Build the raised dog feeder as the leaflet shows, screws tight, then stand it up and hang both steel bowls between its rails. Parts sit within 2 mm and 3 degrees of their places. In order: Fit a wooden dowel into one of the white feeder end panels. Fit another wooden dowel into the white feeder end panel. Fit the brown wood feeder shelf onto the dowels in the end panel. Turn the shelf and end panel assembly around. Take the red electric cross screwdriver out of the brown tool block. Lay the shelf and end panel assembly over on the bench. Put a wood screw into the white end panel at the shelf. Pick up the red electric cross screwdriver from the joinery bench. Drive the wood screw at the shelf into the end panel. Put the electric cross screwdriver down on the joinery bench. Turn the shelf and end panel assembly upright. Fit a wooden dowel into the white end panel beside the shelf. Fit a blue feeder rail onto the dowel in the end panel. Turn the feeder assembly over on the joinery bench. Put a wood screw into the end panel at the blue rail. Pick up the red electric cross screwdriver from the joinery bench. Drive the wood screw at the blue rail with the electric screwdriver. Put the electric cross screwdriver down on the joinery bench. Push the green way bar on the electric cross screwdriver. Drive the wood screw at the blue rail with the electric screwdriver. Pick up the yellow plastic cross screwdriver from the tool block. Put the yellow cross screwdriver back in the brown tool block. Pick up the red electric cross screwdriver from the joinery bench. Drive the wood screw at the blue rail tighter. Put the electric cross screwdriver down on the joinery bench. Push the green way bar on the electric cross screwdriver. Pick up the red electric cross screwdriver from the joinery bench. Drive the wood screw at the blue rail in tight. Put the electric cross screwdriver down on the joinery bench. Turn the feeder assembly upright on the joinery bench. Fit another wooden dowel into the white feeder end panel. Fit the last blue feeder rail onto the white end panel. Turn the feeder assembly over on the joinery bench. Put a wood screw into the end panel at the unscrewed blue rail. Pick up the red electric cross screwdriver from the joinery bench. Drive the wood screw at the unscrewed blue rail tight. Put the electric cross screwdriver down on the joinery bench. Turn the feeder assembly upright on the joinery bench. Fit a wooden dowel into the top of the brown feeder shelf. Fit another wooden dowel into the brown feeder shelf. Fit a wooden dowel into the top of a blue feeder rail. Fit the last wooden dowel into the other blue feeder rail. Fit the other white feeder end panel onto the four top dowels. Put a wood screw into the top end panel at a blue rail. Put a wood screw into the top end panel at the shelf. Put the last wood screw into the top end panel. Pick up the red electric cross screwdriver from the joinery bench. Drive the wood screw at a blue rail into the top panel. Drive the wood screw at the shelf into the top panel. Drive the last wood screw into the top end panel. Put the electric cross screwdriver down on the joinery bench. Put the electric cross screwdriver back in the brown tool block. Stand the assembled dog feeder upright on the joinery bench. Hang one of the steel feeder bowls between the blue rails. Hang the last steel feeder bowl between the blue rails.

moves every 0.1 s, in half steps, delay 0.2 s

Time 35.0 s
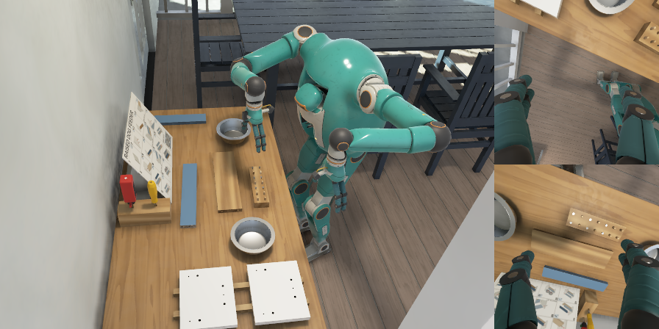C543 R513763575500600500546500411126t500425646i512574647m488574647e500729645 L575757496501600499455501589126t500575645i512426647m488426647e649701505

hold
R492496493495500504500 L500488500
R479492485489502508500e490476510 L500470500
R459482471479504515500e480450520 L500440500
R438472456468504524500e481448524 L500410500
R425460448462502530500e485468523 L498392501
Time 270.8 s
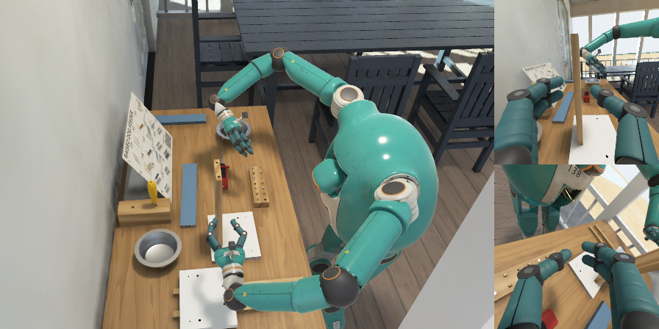C543 R509764554556549433460445427015t500483646i512516647m488515647e537703622 L489755458481489598598510520040t500529645i512473646m488472646e559718385

R526566528524468542500 L500500500
R526558528522468541500
R522546526522468541500
R518536524521468542500e515474507
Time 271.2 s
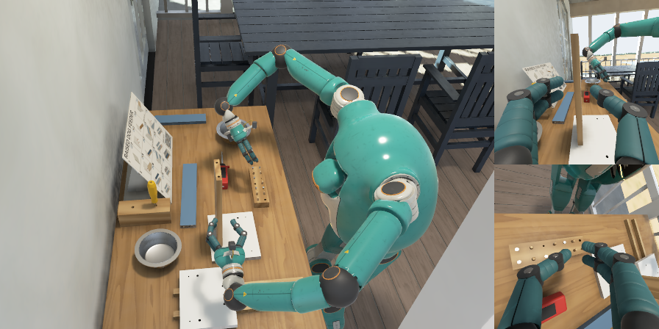C543 R514780561550575457495452412015t500483646i512516647m488516647e539701624 L489755458482489598598510520040t500529645i512473646m488472646e559718385

R517528523521468542500
R519526523520468540500
R518528524520468540500
R517526523517470537500
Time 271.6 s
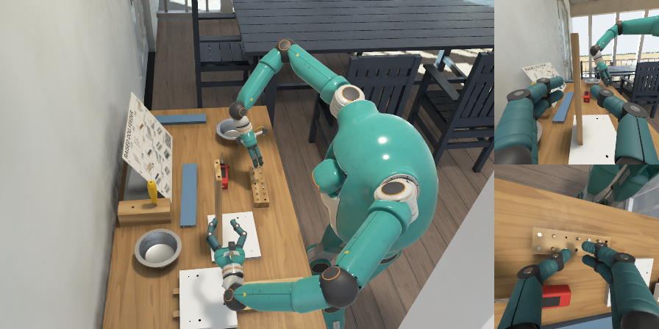C543 R518790567531593480529470409015t500483646i512516647m488516647e543696626 L489755458482489598598510520040t500529645i512473646m488472646e559718385

R513520518515474531500
R509514513512482523500
R506510508508488514500
R504506505503494508500
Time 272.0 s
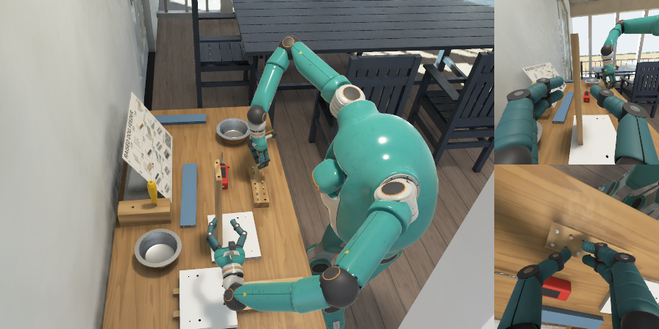C543 R521795572508600496554493416015t500483646i512516647m488516647e547694628 L489755458482489598598510520040t500529645i512473646m488472646e559718384

R502504503502498503500
hold
hold
hold
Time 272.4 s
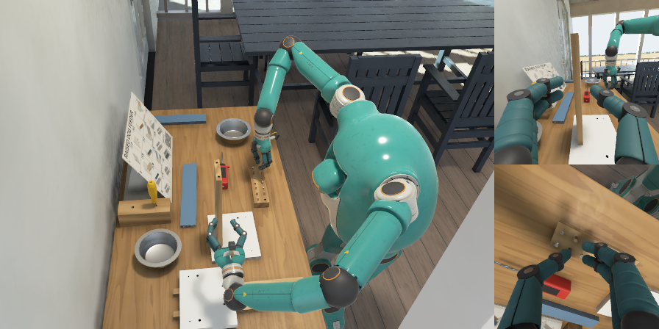C543 R522796573500600500559500419015t500483646i512516647m488516647e547695629 L489755458481489598598510520040t500529645i512473646m488472646e559718384

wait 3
R500506500
R500516500
R498528501
R498534501498498501500
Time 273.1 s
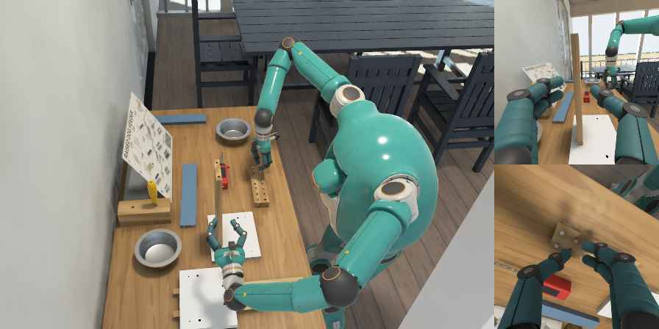C543 R522797573500600500559500419015t500483646i512516647m488516647e547695629 L489755458481489598598510520040t500529645i512473646m488472646e559718384

R498532501
R501524502
R500516500
R500508500e492498493
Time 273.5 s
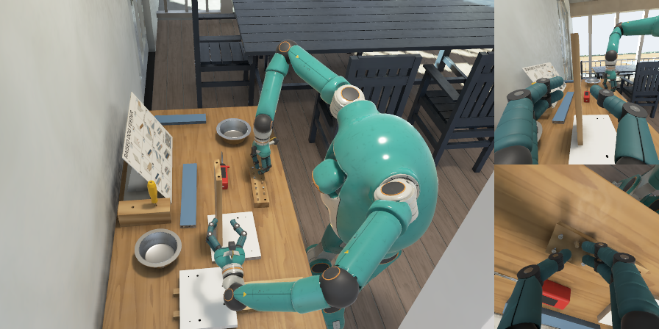C543 R522804573500600500559500420015t500483646i512516647m488516647e545698628 L489755458481489598598510520040t500529645i512473646m488472646e559718384

Re495496494
hold
hold
hold
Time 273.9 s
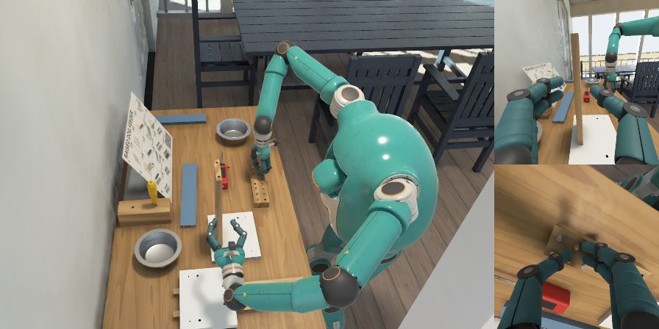C543 R522806573500600500559500420015t500483646i512516647m488516647e543699627 L489755458481489598597510520040t500529645i512473646m488472646e559718384

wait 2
R500502500
hold
R502504499
R502508499
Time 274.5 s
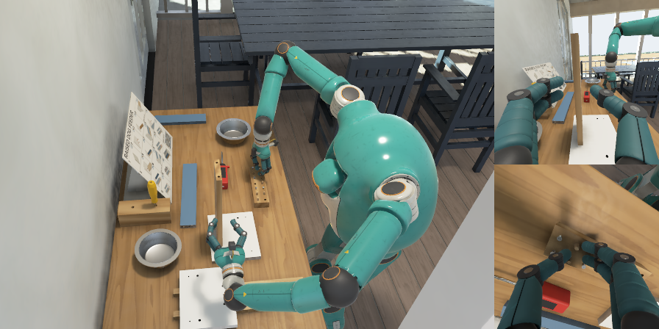C543 R522806573500600500559500420015t500483646i512516647m488516647e543699627 L489755458481489598598510520040t500529645i512473646m488472646e559718385

R503508500
R501508502
hold
R500504500
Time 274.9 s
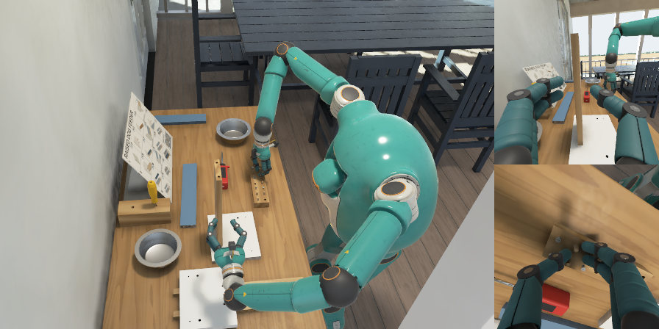C543 R522807573500600500559500420015t500483646i512516647m488516647e543700626 L489755458481489598598510520040t500529645i512473646m488472646e559718385

hold
hold
hold
Rt500506500i500495500m500495500
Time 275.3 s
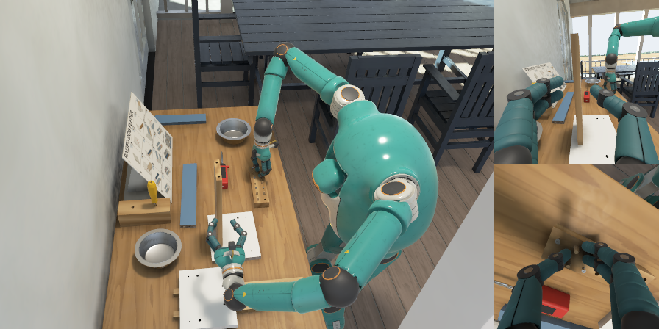C543 R522808573500600500559500420015t500483646i512516647m488516647e542700626 L489755458481489598598510520040t500529645i512473646m488472646e559718385

hold
Rt500506500i500494500m500495500
Rt500506500i500494500m500495500
Rt500506500i500494500m500495500
Rt500501500i500499500m500495500
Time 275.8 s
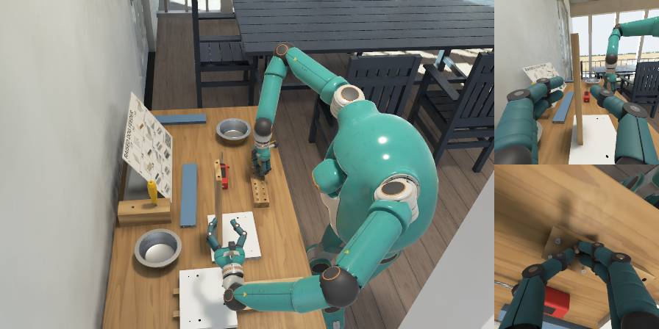C543 R522808573500600500559500420004t500489646i512511647m488511647e542700626 L489755458481489598598510520040t500529645i512473646m488472646e559718385

Rt500502499i500497499m500499500
Rt500503498
hold
hold
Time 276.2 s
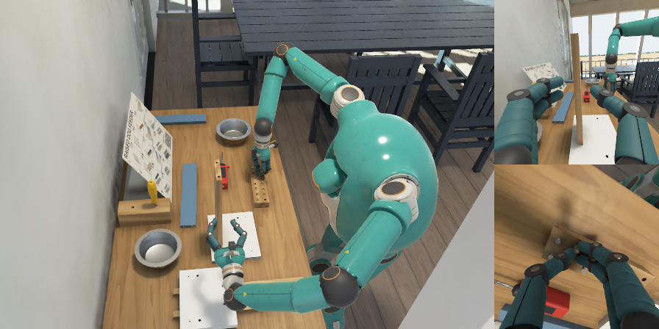C543 R522808573500600500559500420000t500491646i512510648m488507647e542700626 L489755458481489598598510520040t500529645i512473646m488472646e559718385

R500498500
R500496500
R499490498
R499486498
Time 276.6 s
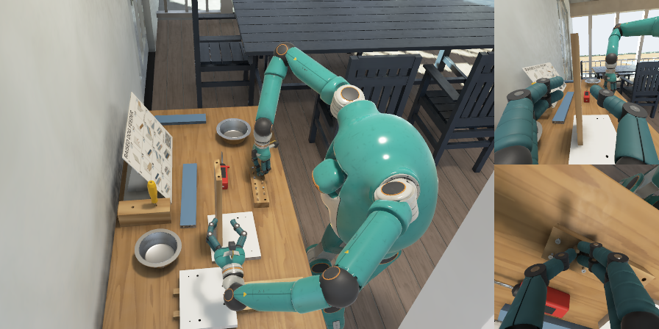C543 R522808573500600500559500420000t500492646i512510648m488508647e542700626 L489755458481489598598510520040t500529645i512473646m488472646e559718385

R500484500
R500482500
R500482500
R500484500
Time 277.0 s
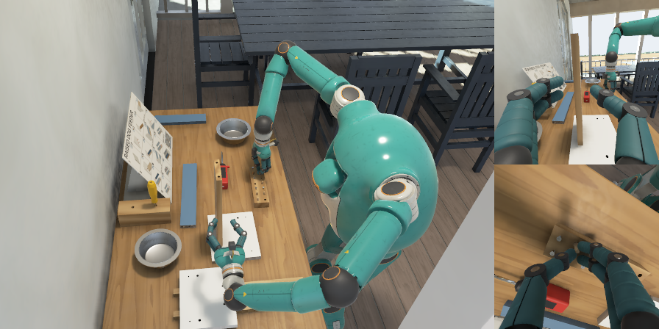C543 R522804573500600500560500420000t500492646i512510648m488508647e544698627 L489755458481489598598510520040t500529645i512473646m488472646e559718385

R500490500
hold
hold
R500496500
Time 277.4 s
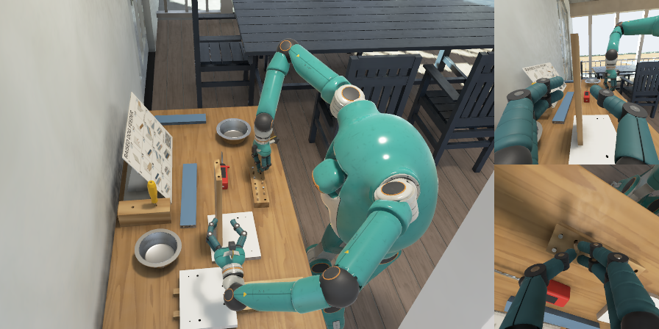C543 R522802573500600500559500420000t500492646i512510648m488508647e545697628 L489755458481489598598510520040t500529645i512473646m488472646e559718385

R500490500
R500478500
R498466497
R491464482500502500500
R483468463500506500500
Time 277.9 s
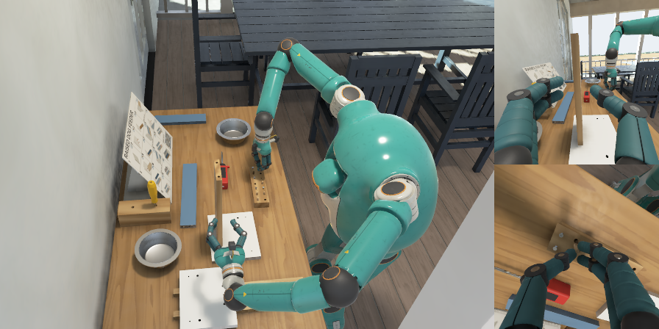C543 R522799573500600499560500420000t500492646i512510648m488508647e546696629 L489755458481489598598510520040t500529645i512473646m488472646e559718385

R471478440502508499500e451488457
R460488422500508500500e433492433
R459496414500510500500
R461498410500512500500
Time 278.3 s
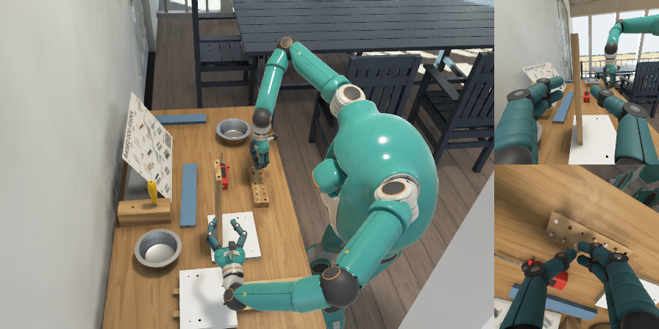C543 R519793566500600500557500418000t500492646i512510648m488508647e542693624 L489755458482489598598510520040t500529645i512473646m488472646e559718385

R465506412500512500500
R467506410498514501500
R465506409498520501500
R464506410500524500500e458512416
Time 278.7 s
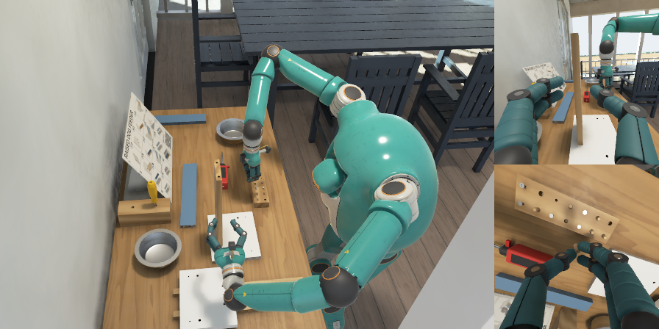C543 R510793547500600500550500413000t500492646i512510648m488508647e528695608 L489755458481489598598510520040t500529645i512473646m488472646e559718385

R463510416500528500500e466512416
R465514422500528503500e472518424
R472522439500524503500
R483532460500516500500
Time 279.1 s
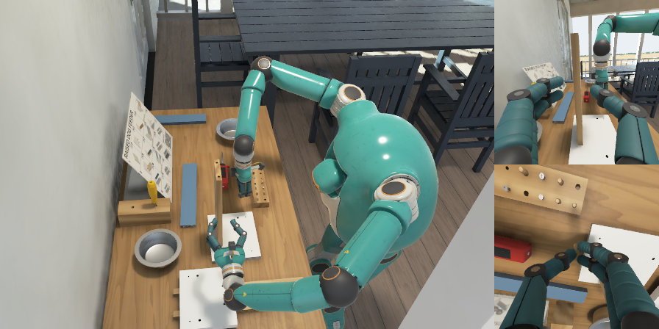C543 R503794527501600500534500406000t500492646i512510648m488508647e519698590 L489755458481489598598510520040t500529645i512473646m488472646e559718385

R490528480498508501500
R498524494
R500514500 L500500500
hold
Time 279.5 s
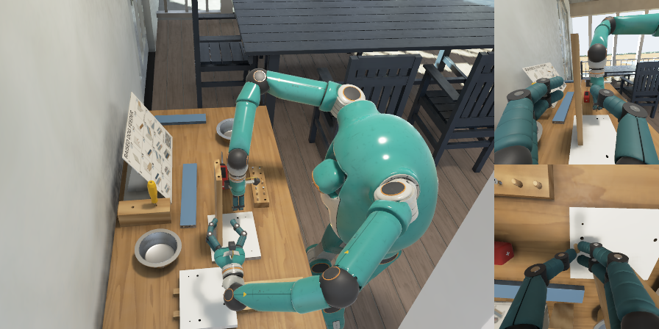C543 R499800517500600500521500402000t500492646i512510648m488508647e515703580 L489755458481489598598510520040t500529645i512473646m488472646e559718384

hold
hold
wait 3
R502506499
R504510495
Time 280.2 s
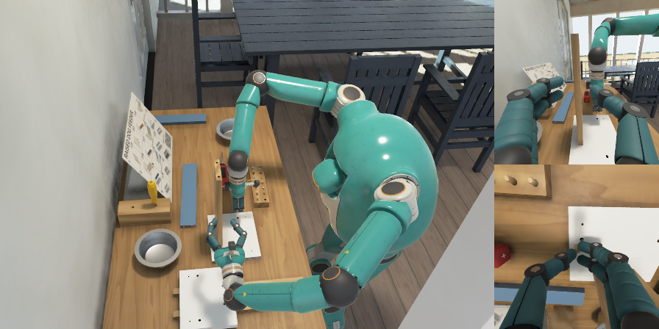C543 R499802517500600500521500402000t500492646i512510648m488508647e515704580 L489755458481489598598510520040t500529645i512473646m488472646e559718385

R506516491
R509516488
R507514490
R504510492
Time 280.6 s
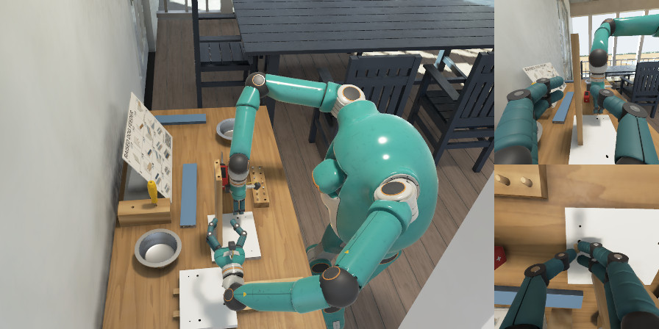C543 R500804516500600500521500402000t500492646i512510648m488508647e515706578 L489755458481489598598510520040t500529645i512473646m488472646e559718385

hold
R500502500
hold
hold
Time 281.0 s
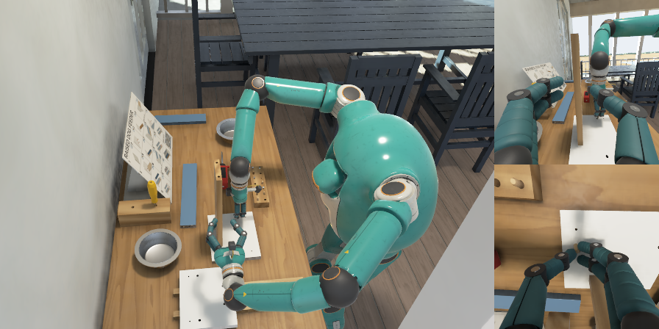C543 R500806515500600500521500402000t500492646i512510648m488508647e515707577 L489755458481489598598510520040t500529645i512473646m488472646e559718385

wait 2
R499502498
R497506500
R497508500
R499508498
R499508498
R500506500
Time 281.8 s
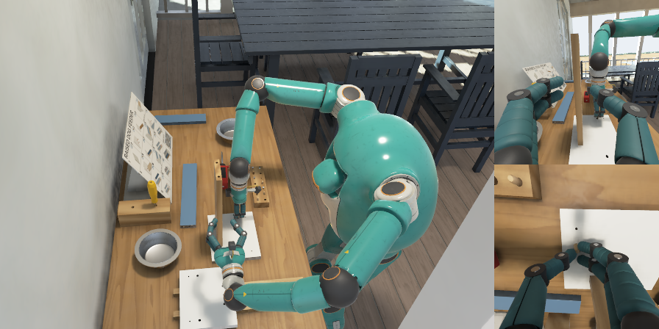C543 R500807515500600500521500402000t500492646i512510648m488508647e515708576 L489755458481489598598510520040t500529645i512473646m488472646e559718385

hold
hold
hold
Rt500501500i500498499
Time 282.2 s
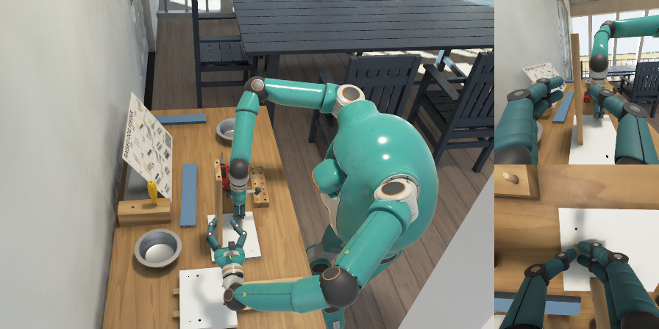C543 R500808515500600500521500402000t500492646i512510648m488508647e514709576 L489755458481489598598510520040t500529645i512473646m488472646e559718385

Rt500499500i500499500
Rt500498500i500502500m500502500
Rt500497500i500503500m500503500
Rt500496500i500504500m500505500
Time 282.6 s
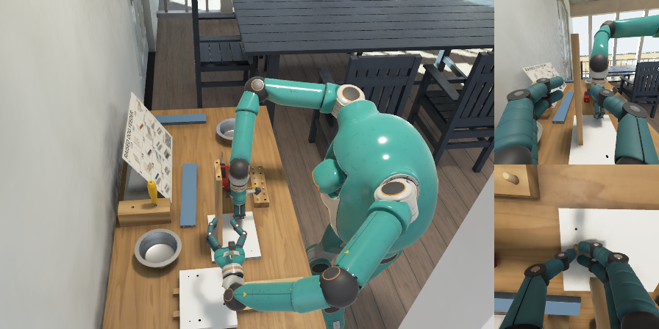C543 R500808515500600500521500402001t500491646i512510648m488508647e514709576 L489755458481489598598510520040t500529645i512473646m488472646e559718385

Rt500493500i500507500m500508500
Rt500493500i500506499
Ri500503499
hold
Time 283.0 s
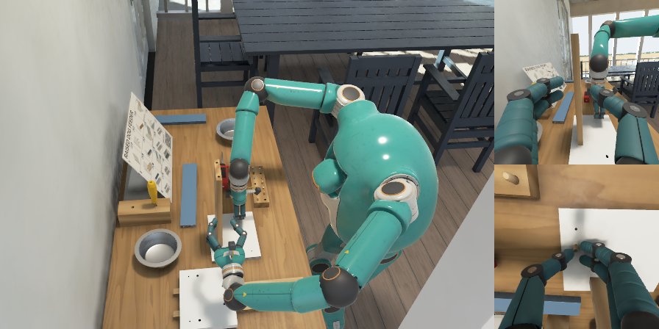C543 R500808515500600500521500402010t500486646i512514648m488512647e514709576 L489755458481489598598510520040t500529645i512473646m488472646e559718385

hold
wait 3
R500496500
R500488500
R500476500
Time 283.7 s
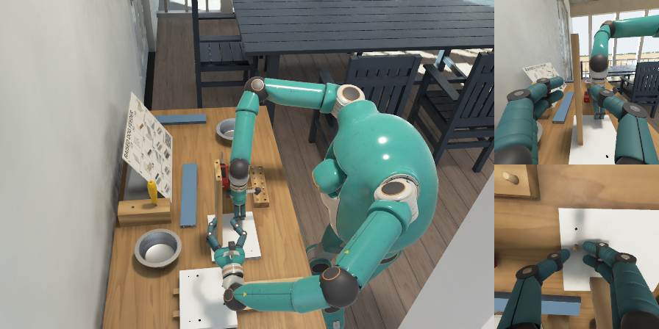C543 R500808515500600500521500402018t500481646i512517647m488517647e514709576 L489755458481489598598510520040t500529645i512473646m488472646e559718385

R500470500
R500470500
R500478500
R500490500
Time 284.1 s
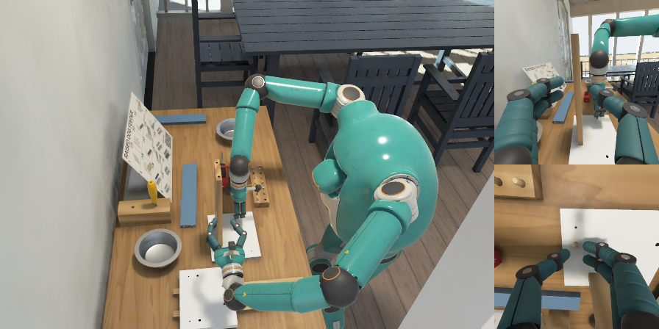C543 R500804514500600500521500402018t500481646i512517647m488517647e515706577 L489755458481489598598510520040t500529645i512473646m488472646e559718385

R500496500
hold
hold
hold
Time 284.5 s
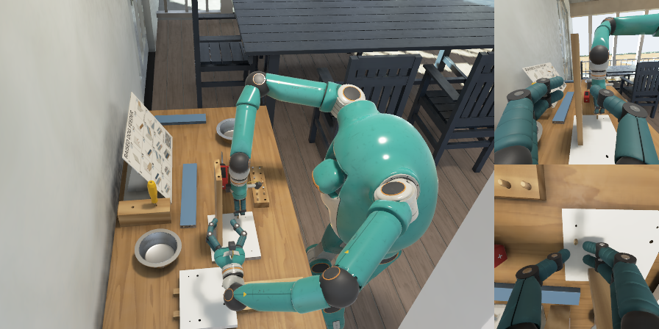C543 R500801515500600500521500402018t500481646i512517647m488517647e515704578 L489755458481489598598510520040t500529645i512473646m488472646e559718385

R505496514501500494500t500493500i500508500m500508500 L494498499498500501500
R514488532502500489500t500484500i500516500m500516500 L489496495495500504500
R524478559501500482500t500477500i500523500m500523500 L482490496490500507500
R534470580502500476500t500477500i500524500m500524500 L475486493487500509500
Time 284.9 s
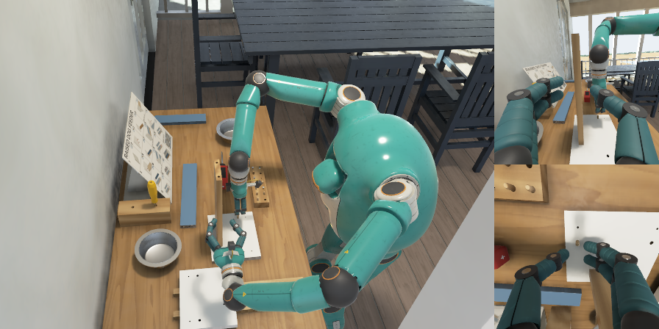C543 R501800516502600500522500402025t500478646i512521647m488520647e515704579 L489755457482490598597511520040t500529645i512473646m488472646e558718385

R540466595503500470500t500484499 L470484492485500511500
R543464600504500468500 L467486492484500512500
R543464600504500468500e536482573 L467486492484500512500
R541462599504500468500e538482569 L467484489484500512500
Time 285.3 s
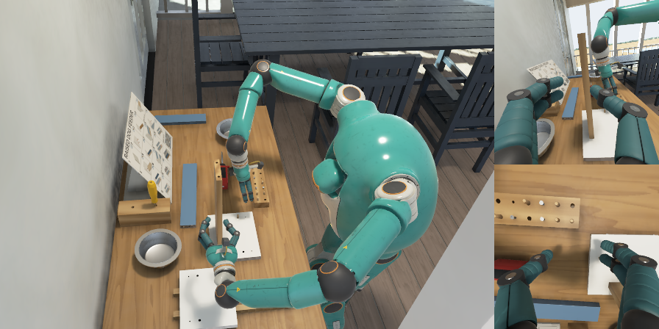C543 R510792537523597502521497402076t500453646i512546647m488546647e521700597 L482752456482499598596521517040t500529645i512473646m488472646e556714387

R542462601504500468500e540486565 L467484489484500512500
R543466600504500468500 L468488491484500512500
R541464596502500469500 L468482491485500513500
R537468587503500470500 L472486493485500511500
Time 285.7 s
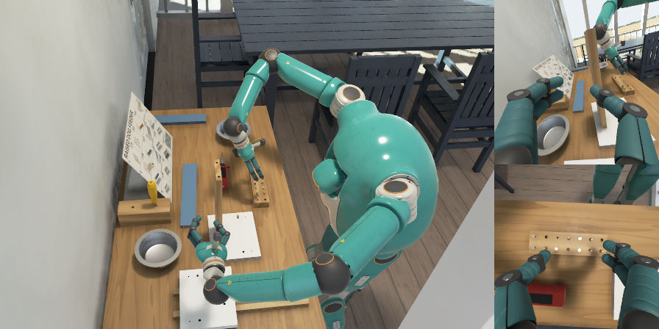C543 R518785556542591504520495402078t500452645i512547647m488547647e528698609 L476749454482508598594530514040t500529645i512473646m488472646e553712389

R529476566503500478500 L479490495489500508500
R518486541502500486500 L485494496494500505500
R508494521501500492500
L497498500
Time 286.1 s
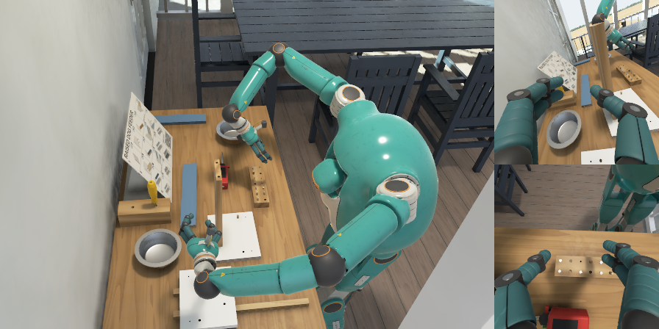C543 R526779573558581505519492402078t500452645i512547647m488547647e536697619 L471747452482516597592538511040t500529645i512473646m488472646e550709392

R500498500 L500498500
hold
hold
B502497500
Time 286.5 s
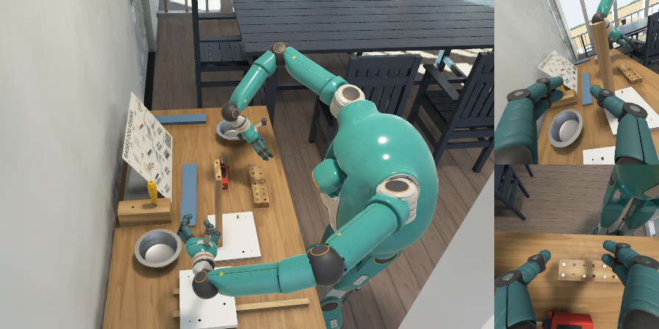C543 R526778574560580505519492402078t500452645i512547647m488547647e537697620 L470746452482517597592539511040t500529645i512473646m488472646e550709393

B506493500
B510487500
B514482500
B517477501
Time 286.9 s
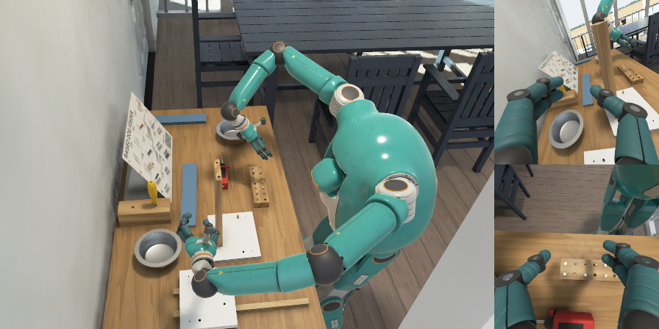C543 R525778576560580505519492402078t500452645i512547647m488547647e536697621 L469746453481516597591539511040t500529645i512473646m488472646e549709394

B521473501
B523470501
B525467500
B527465500
